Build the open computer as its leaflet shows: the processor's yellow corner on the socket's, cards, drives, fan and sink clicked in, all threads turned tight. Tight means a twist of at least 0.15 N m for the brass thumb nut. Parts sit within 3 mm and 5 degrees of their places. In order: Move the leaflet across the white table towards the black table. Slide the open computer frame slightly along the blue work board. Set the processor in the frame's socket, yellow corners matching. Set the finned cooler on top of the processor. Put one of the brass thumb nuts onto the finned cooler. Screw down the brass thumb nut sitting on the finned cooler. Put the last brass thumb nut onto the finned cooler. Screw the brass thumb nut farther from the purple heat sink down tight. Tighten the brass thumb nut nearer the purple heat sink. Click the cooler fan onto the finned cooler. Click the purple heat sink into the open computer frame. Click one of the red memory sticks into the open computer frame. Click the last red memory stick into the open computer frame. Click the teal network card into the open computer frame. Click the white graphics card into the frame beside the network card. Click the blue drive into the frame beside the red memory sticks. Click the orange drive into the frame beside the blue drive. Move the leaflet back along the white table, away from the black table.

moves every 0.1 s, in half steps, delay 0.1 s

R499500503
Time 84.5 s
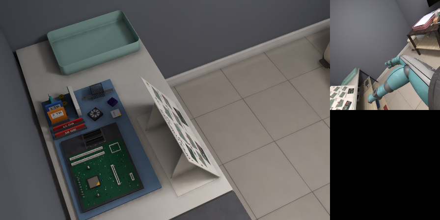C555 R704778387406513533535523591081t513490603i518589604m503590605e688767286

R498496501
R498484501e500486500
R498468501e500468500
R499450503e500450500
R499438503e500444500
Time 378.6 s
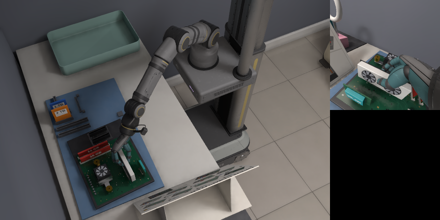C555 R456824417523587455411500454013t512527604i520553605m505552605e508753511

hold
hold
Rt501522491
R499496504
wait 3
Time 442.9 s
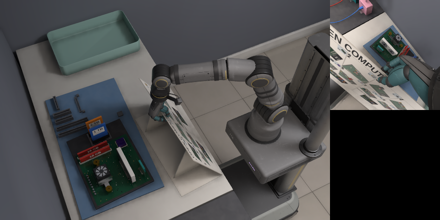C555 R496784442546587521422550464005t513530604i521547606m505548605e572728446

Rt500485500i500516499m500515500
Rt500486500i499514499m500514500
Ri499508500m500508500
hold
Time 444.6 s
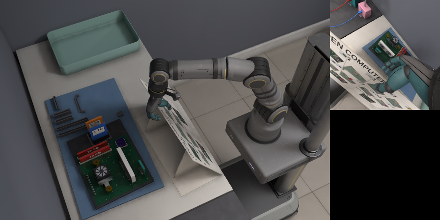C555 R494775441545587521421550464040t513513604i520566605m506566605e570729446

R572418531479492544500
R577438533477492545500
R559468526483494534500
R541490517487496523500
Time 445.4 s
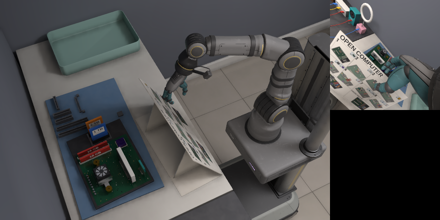C555 R507761447516598508413517454040t513513604i520566605m506566605e598723460

hold
hold
hold
hold
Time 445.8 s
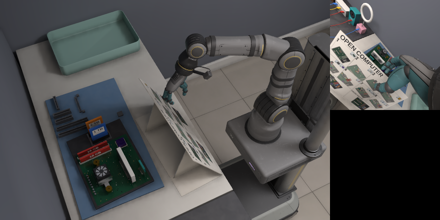C555 R507761447515598508413517454040t513513604i520566605m506566605e598723460

hold
hold
hold
hold
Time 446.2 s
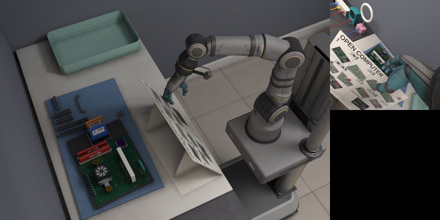C555 R507761447515598508413517454040t513513604i520566605m506566605e598723460

done
